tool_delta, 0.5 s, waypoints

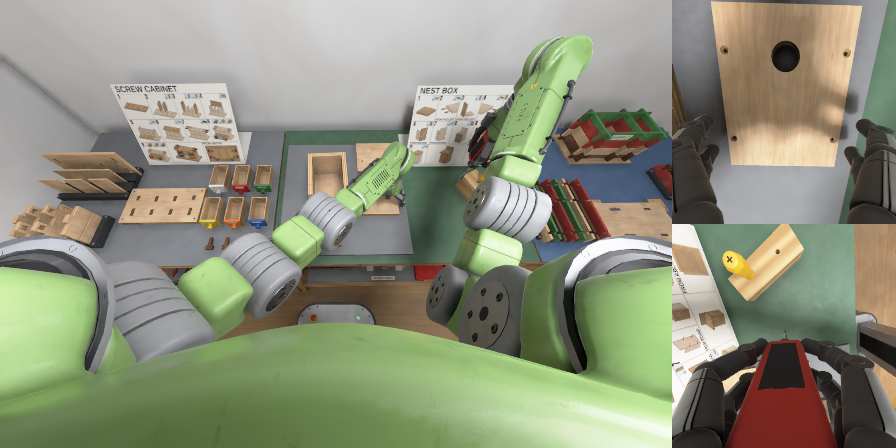R 414 509 452, 1 100 0, -18 1 -98, 34, tips 19 -24 146, 18 26 145, -18 27 146, -18 -23 145. L 171 747 442, 0 100 5, 100 0 1, 126, tips 18 85 139, 18 -83 140, -18 -83 140, -18 80 142. Base. Head 0 65. Camera 788, 0 91 42, 100 0 0

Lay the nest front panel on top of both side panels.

R500500499500500500485t499540477i500448466m500446465r500550467 L499499515500500499500t500502500i500495498m500496499r500507497 B500500500
